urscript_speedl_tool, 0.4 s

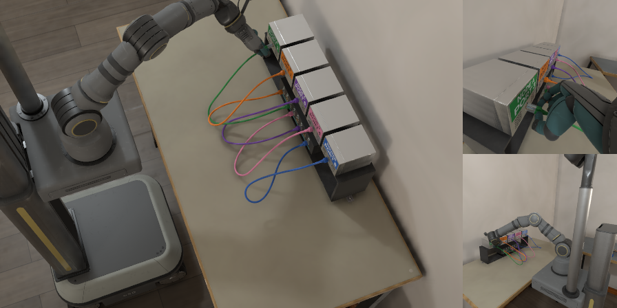R 132 1404 1051, 57 80 21, 33 1 -94, 1, tips 10 29 90, 16 49 93, 5 37 53. Base. Camera 2351, 2 89 45, 100 -2 0

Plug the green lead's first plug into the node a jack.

speedl(in_tool([-0.007, 0.004, 0.008, 0.00, 0.00, 0.00]), a=5)
rq_move(255)
set_thumb([0.000, 0.000, 0.000])
set_index([0.000, 0.000, 0.000])
set_middle([0.000, 0.000, 0.000])
set_base([0.000, 0.000, 0.000])
